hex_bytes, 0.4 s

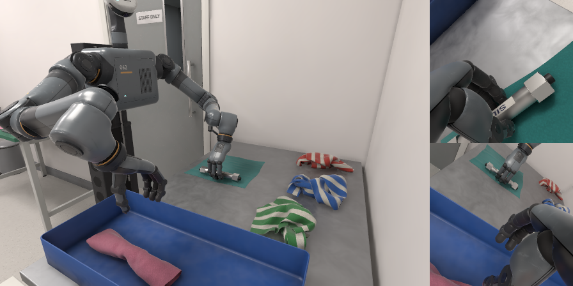R -181 305 480, 0 100 0, 57 0 82, 49, tips 17 14 124, 27 80 125, 6 80 125, -16 80 121. L 10 441 897, 10 98 18, 47 -20 86, 17, tips 18 -31 123, 25 -64 124, 6 -64 125, -14 -65 120. Base. Camera 1260, 0 32 95, 100 0 0

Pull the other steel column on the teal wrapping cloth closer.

76E9AF80681180DA3E8068008008008007ED8008007F28008008008007F7563776800800800FB5800800800800800800800800800800800800800800800
